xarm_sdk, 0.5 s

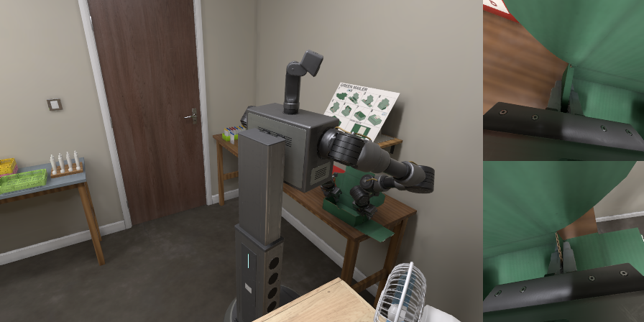R 489 -195 26, 56 -5 -83, -9 -100 0, 2. L 496 15 30, 55 -4 -83, -8 -100 0, 9. Base. Camera -825 -777 928, 56 72 -41, 78 -62 -1
right.set_servo_cartesian([489.2, -195.1, 25.8, -179.9, -34.0, -4.9])
right.set_gripper_position(17)
left.set_servo_cartesian([496.5, 14.8, 30.2, 180.0, -33.6, -4.5])
left.set_gripper_position(73)
base.move(0.0, 0.0, 0.0)

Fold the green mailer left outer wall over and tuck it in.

right.set_servo_cartesian([489.4, -194.7, 29.1, -179.3, -35.1, -4.9])
right.set_gripper_position(311)
left.set_servo_cartesian([497.7, 14.5, 23.8, 180.1, -35.1, -4.6])
left.set_gripper_position(64)
